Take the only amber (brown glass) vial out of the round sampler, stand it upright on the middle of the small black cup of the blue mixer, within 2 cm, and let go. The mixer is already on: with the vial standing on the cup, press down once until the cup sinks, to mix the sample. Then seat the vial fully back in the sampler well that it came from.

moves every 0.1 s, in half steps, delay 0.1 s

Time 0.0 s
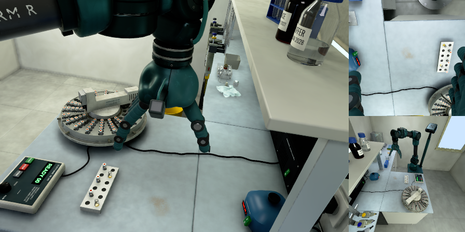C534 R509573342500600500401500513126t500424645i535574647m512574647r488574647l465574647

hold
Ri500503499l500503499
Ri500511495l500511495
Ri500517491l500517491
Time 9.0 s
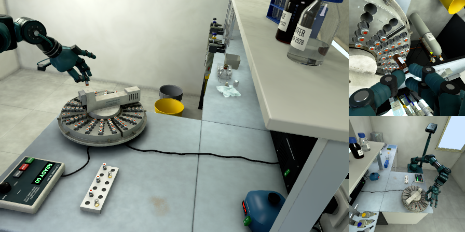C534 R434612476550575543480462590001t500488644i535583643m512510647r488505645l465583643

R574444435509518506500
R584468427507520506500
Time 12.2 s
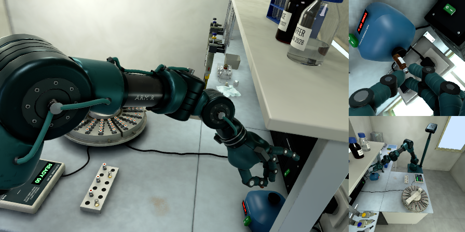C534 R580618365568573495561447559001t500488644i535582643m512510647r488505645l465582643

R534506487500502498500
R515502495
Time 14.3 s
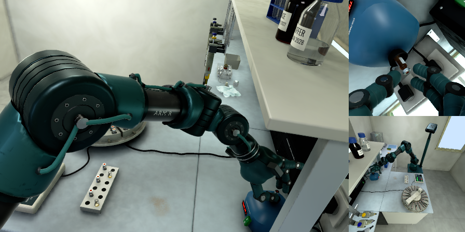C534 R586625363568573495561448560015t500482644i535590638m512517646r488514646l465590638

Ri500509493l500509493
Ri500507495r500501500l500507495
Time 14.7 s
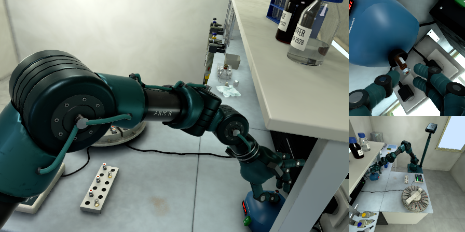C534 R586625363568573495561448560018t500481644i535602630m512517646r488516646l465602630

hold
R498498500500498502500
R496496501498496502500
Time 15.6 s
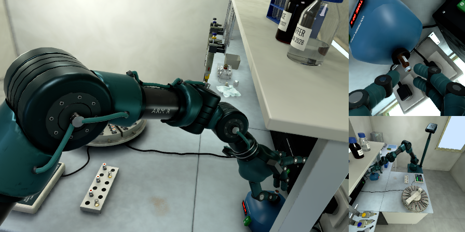C534 R583624363566575495559453566018t500481644i535602629m512517646r488517646l465602629

R492500498495494503500
R492500498495494503500
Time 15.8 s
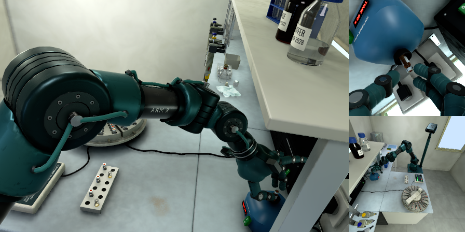C534 R583624363566575495558454568018t500481644i535602629m512517646r488517646l465602629

R492500500495494503500
R492500500495494503500
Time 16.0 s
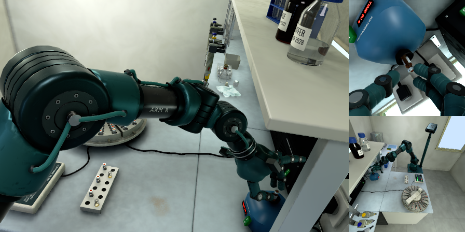C534 R582624363565576495557455569018t500481644i535602629m512517646r488517646l465602629

R492504500495496503500
R496508499
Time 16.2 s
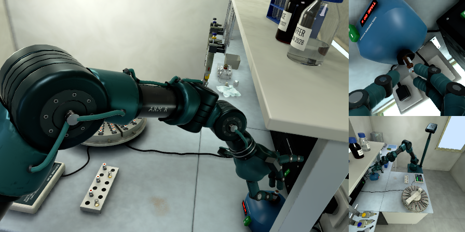C534 R581624363564576495556457571018t500481644i535602629m512517646r488517646l465602629

R498512500498498500500
R500512500
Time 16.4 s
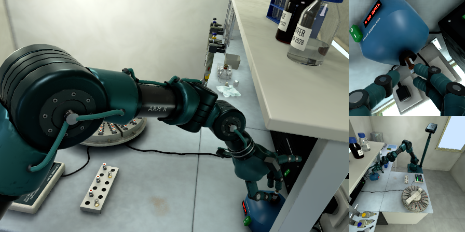C534 R581624363564577495556459572018t500481644i535602629m512517646r488517646l465602629

R500512500500500500500
R500512500
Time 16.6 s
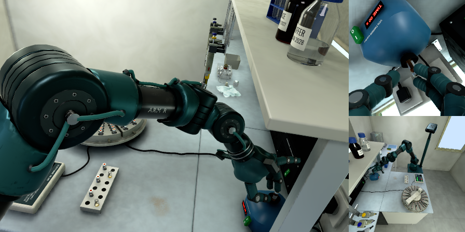C534 R580626363564576495555459573018t500481644i535602629m512517646r488517646l465602629

R500510500
R500508500
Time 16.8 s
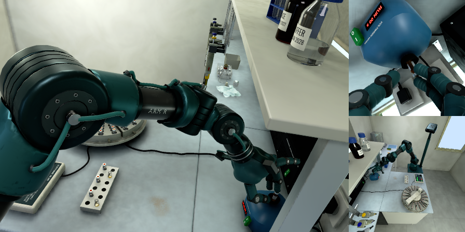C534 R580626363564576495555458572018t500481644i535602629m512517646r488517646l465602629

hold
hold
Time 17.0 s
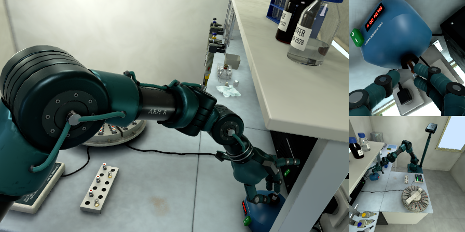C534 R580627363565576495555458572018t500481644i535602629m512517646r488518646l465602629

Rr500499501
hold
Rr500498501
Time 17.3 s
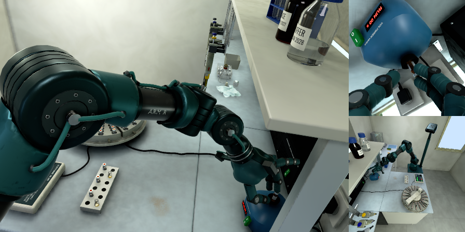C534 R580627363565576495555458572018t500481644i535602629m512517646r488518646l465602629

hold
hold
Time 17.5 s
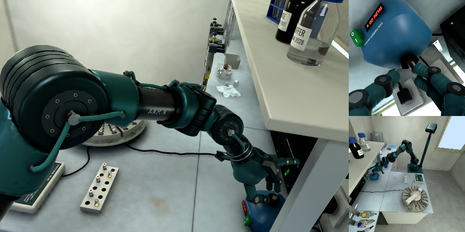C534 R580627363565576495555458572019t500481644i535602629m512517646r488518647l465602629

R500498500r500497500
R500492500
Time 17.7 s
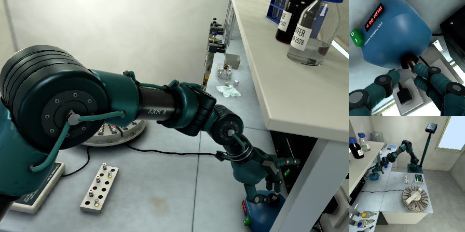C534 R580627363565576495555458572018t500481644i535602629m512517646r488518647l465602629

R502486500498498502500
R506488501496496501500r500498499
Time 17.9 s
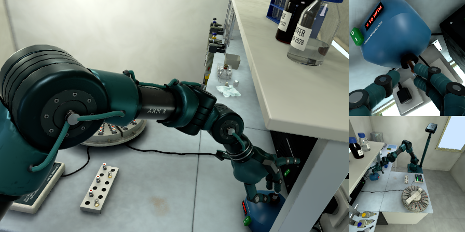C534 R580626363564576495555458572018t500481644i535602629m512517646r488517647l465602629

R510490500496494501500r500500499
R512496501494494501500r500501499
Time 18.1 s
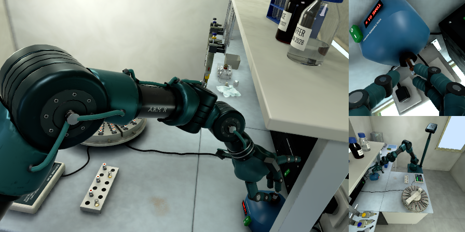C534 R581624363564576495554459574017t500481644i535602629m512517646r488516647l465602629

R512498501494492499500r500502500
R512500503492492498500
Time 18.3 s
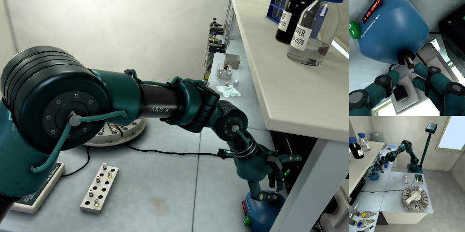C534 R582624363564577495553461576017t500481644i535602629m512517646r488516646l465602629

R512498501492492498500
R512500503494492501500
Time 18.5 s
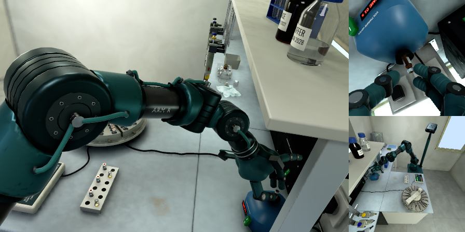C534 R584624363565576495550463579018t500481644i535602629m512517646r488517646l465602629

R510500502494492501500
R508502502494494499500
